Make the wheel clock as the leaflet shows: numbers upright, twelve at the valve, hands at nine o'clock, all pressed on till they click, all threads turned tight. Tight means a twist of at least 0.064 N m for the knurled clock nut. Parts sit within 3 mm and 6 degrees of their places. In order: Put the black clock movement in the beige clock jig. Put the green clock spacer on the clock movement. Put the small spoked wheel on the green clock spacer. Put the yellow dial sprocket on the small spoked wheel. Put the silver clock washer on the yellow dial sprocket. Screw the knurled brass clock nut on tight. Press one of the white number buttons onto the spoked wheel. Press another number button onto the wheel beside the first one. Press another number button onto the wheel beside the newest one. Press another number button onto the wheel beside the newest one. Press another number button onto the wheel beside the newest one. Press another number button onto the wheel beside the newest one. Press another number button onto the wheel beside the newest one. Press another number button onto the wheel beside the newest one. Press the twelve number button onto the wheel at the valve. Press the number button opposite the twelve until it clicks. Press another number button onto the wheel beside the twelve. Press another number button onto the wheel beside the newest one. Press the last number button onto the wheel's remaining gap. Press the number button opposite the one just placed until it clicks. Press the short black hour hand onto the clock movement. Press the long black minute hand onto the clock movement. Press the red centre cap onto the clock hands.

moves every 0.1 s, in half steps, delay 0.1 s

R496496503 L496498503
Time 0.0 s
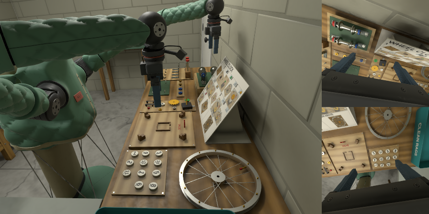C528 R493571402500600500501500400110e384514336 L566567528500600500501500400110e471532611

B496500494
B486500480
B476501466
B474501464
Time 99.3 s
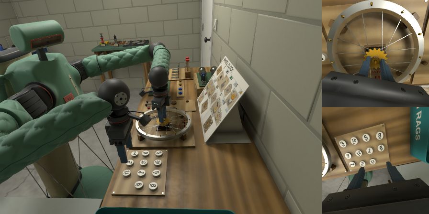C528 R464609377500600500492500400062e360579311 L492626454500600500528500596028e486571580

L500496502498392500500e499486492
L498498502500394500500
L498498502500408500500
L496498503500430500500e500494490
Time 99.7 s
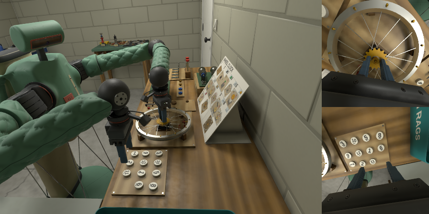C528 R464609377500600500492500400062e360579311 L492627454500600500454500589028e485567580

L498496502500458500500
hold
hold
L498496502500500500488
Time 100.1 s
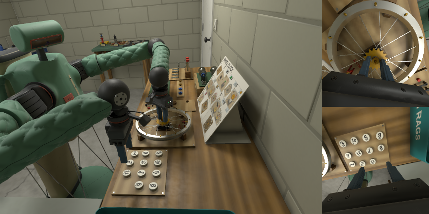C528 R464609377500600500492500400062e360579311 L492627454500600500433500574028e485565580

hold
hold
hold
L498496502500502500500
L498496502500512500494
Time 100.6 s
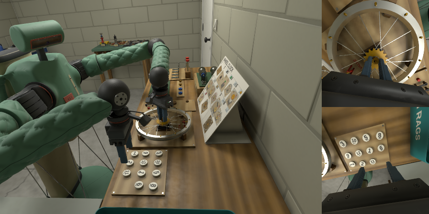C528 R464609377500600500492500400062e360579311 L492627454500600500433500574020e485565580

L498496502500526500500
L498496502500534500500
L498496502500536500500
L498496500500536500500
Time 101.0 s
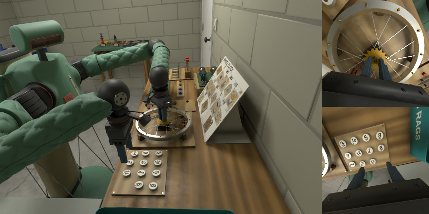C528 R464609377500600500492500400062e360579311 L492627454499600500448499585020e485567580

L498496500500538500500e503508491
L498496500498538498500
L498496502498536498500
L498498502500528500500
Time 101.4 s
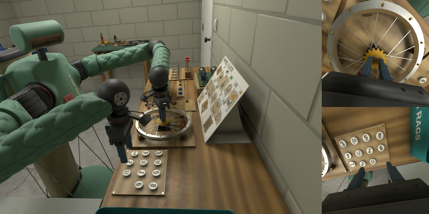C528 R464609377500600500492500400062e360579311 L492626454500600500472500596020e486568580

L498498500500520500500
L498498500500514500500
L500498500500512500500
L500498502500512500500
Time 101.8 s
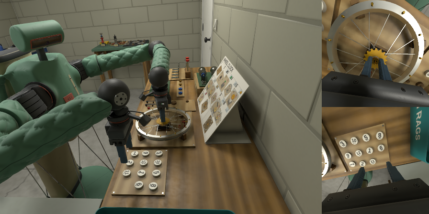C528 R464609377500600500492500400062e360579311 L492626454499600500486500599019e486569580

L498498502500512498500
L498498502500518498500
L498498502500528500500e502508489
L498498502498534500500
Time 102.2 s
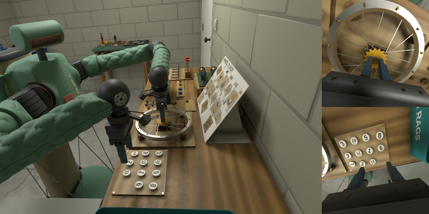C528 R464609377500600500492500400062e360579311 L492627454500600501497499600019e486569580

L498496500498536500500
L498498502500490500500
hold
hold
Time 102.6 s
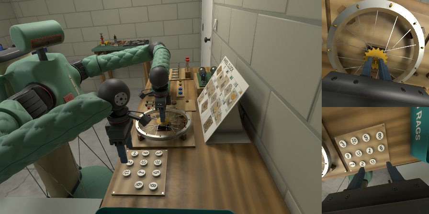C528 R464609377500600500492500400062e360579311 L492627454500600500503500600019e486570580

hold
hold
L498496502500506500500
L498496502500512500500
L498496500500510500500
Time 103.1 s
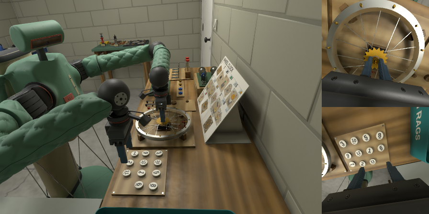C528 R464609377500600500492500400062e360579311 L492627454500600500504500600019e486570580

L496496501500506500500
hold
hold
L496496503500502500517
hold
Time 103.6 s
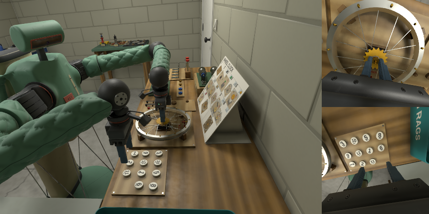C528 R464609377500600500492500400062e360579311 L492627454500600501507499600019e486570580

hold
L498498502
L500490502
L498476502e499488494
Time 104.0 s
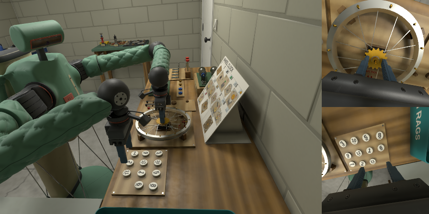C528 R464609377500600500492500400062e360579311 L492626454500600501508499600036e486570580

L498464513500492500500
L497458531500474500500
L496466545500454500500
L497480551500434498500e491484540
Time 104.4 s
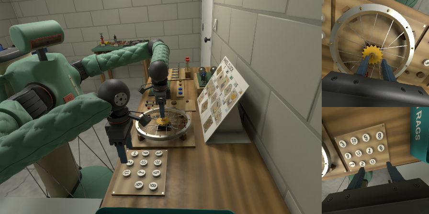C528 R464609377500600500492500400062e360579311 L492620458499600501495499600036e485566583

L498494549500424498506e492488534
L497498543500420500500e493494530
L497498539500420500500e493494530
L496498537500420500500e492490526
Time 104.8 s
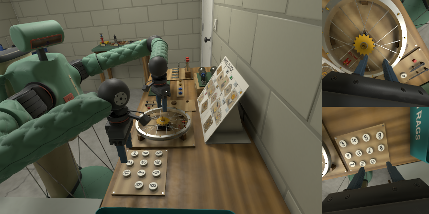C528 R464609377500600500492500400062e360579311 L492619467500600500444500583042e483563592

L497496539500418500500e491488528
L498496537500418500500e492492524
L498496535500418500500e492490522
L498498533500420500500e491488520
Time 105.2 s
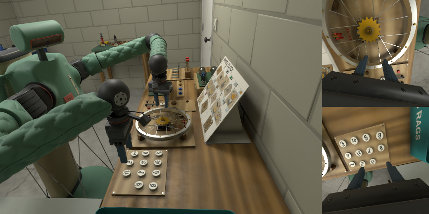C528 R464609377500600500492500400062e360579311 L492619475500600500407500538042e480559600

L498498533500420500500e491490520
L496498533500418500500e491490520
L496496533500420500500e491488518
L498496533500418500500e490488522
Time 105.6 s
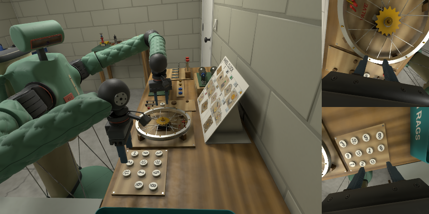C528 R464609377500600500492500400062e360579311 L492619481500600501402500480042e478556606

L498498533500420500500e490490522
L498498533500418498500e489488520
L498496533500420498500e489488520
L498496533500420500500e489488518
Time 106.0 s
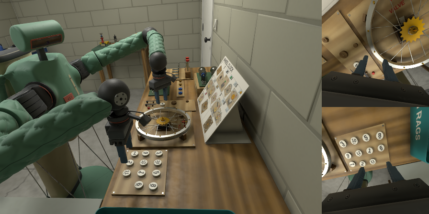C528 R464609377500600500492500400062e360579311 L492619488500600500430500429042e474552612

L498498533500420500500e489488516
L498496535498418500500e485488521
L496498535498420500500e485488521
L499496539500420500500e486488523
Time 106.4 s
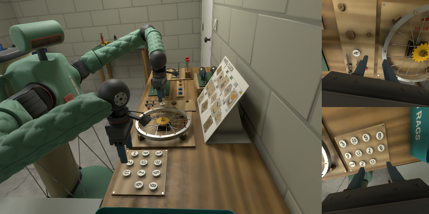C528 R464609377500600500492500400062e360579311 L491619495500600500481500402042e471548618

L497498539500420500500e485488521
L497502541500418500500e484490525
L496506547500416500500e483494529
L496514549500420500500e483498531
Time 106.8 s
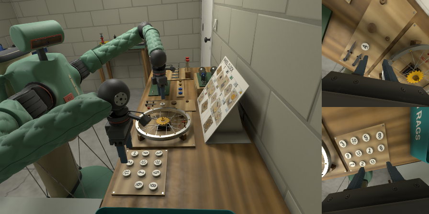C528 R464609377500600500492500400062e360579311 L491619503500600500539500408042e466544624

L496530549500438500500e487508529
L497548543500468500500
L499550531
L499538516
